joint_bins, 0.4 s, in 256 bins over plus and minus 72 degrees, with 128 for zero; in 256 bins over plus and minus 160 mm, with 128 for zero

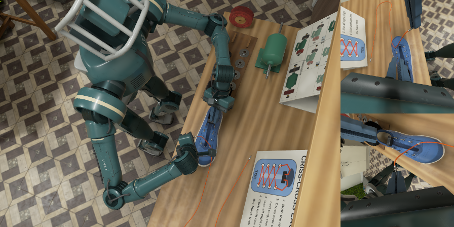R joints 39 54 -29 117 -79 94 19, 371 -182 195, -13 57 -81, 49 -68 -55, 2. L joints 66 17 -63 100 -103 77 -41, 437 -77 201, 4 -57 -82, -90 33 -27, 8. Torso joints 407. Base. Camera 471 -415 1252, -19 28 -94, 94 32 -10

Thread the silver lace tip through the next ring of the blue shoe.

109 145 159 152 134 111 76 0 130 129 132 141 123 137 191 21 127 128 128 128
